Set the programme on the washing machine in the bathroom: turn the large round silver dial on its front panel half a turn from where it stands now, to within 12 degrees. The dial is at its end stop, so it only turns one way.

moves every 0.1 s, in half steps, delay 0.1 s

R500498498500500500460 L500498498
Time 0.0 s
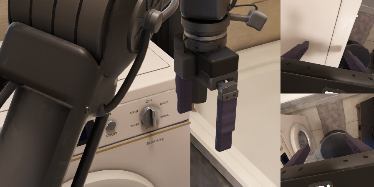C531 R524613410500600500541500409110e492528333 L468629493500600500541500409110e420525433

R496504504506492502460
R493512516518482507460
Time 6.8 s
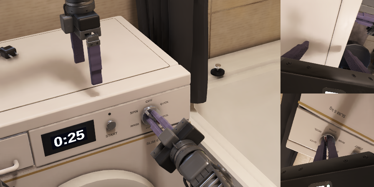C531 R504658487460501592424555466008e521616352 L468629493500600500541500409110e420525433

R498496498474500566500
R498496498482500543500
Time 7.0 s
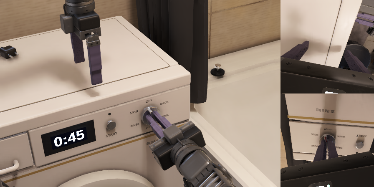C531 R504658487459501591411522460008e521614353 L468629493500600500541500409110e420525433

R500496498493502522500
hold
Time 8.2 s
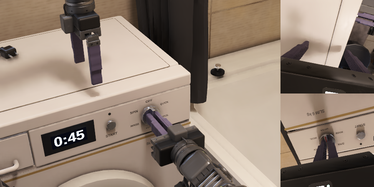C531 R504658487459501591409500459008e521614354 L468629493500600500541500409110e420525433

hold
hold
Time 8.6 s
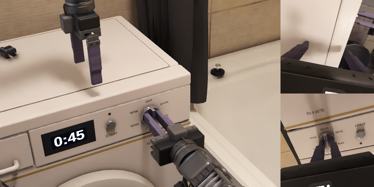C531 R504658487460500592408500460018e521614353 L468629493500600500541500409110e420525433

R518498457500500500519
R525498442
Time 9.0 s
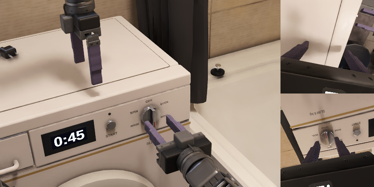C531 R508658479460500592408500460046e527612346 L468629493500600500541500409110e420525433

R519498453
R512498465
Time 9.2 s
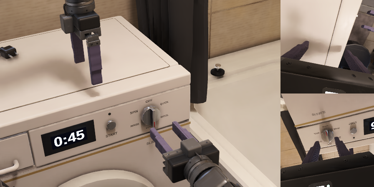C531 R511658472460500592408500460046e530611340 L468629493500600500541500409110e420525433

R505498480
hold
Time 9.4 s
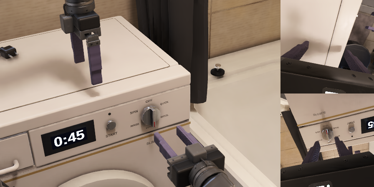C531 R513658469460500592408500460046e532610337 L468629493500600500541500409110e420525433

hold
hold
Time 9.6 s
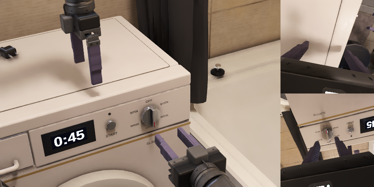C531 R513658468460500592408500460046e532610336 L468629493500600500541500409110e420525433

hold
R500498496
hold
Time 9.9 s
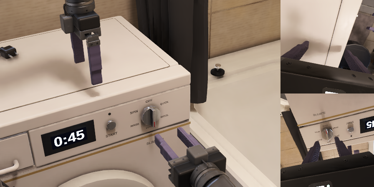C531 R513658468460500592408500460046e532610336 L468629493500600500541500409110e420525433

hold
hold
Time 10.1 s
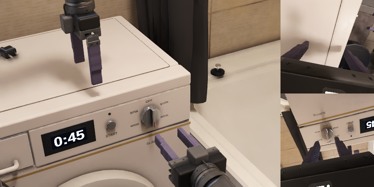C531 R513658468460500592408500460046e532610336 L468629493500600500541500409110e420525433

hold
hold
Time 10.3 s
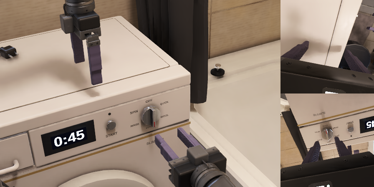C531 R513658468460500592408500460046e532610336 L468629493500600500541500409110e420525433

hold
hold
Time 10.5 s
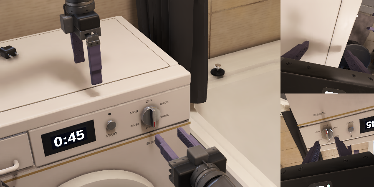C531 R513658468460500592408500460046e532610336 L468629493500600500541500409110e420525433

hold
hold
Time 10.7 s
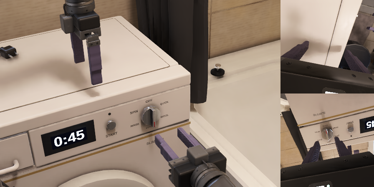C531 R513658468460500592408500460046e532610336 L468629493500600500541500409110e420525433

done
